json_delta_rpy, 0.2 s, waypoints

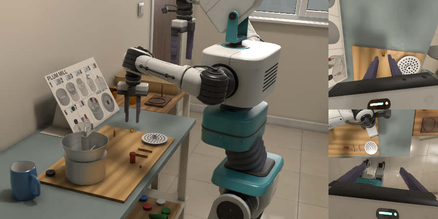R 345 -140 356, 0 0 -100, 0 -100 0, 128. L 523 -46 74, 0 0 -100, -91 -42 0, 35. Base. Camera -384 1357 738, 44 -83 -34, -87 -49 5

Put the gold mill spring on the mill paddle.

{"left": {"position": {"x": 0.7, "y": 1.2, "z": -25.0}, "rotation": {"roll": 0.0, "pitch": 0.0, "yaw": 0.5}}, "base": {"forward": -0.1, "left": 0.0, "turn_left": 0.0}}
